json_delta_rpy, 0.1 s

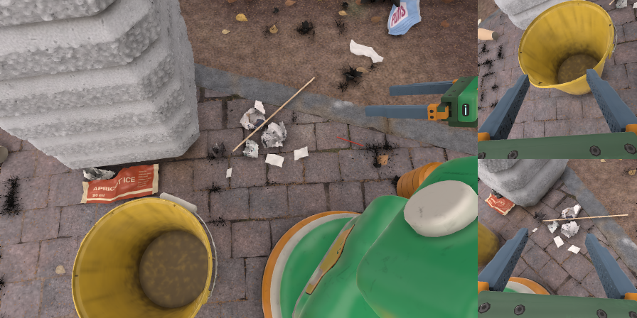R 206 -280 408, 76 6 -65, -16 -95 -28, 80. L 256 328 378, 67 -39 -63, -67 -68 -29, 80. Camera 227 98 846, 25 -27 -93, -79 -62 -4

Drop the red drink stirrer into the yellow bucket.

{"right": {"position": {"x": -0.1, "y": 0.0, "z": -3.7}}, "left": {"position": {"x": -0.4, "y": -0.8, "z": -3.9}}}
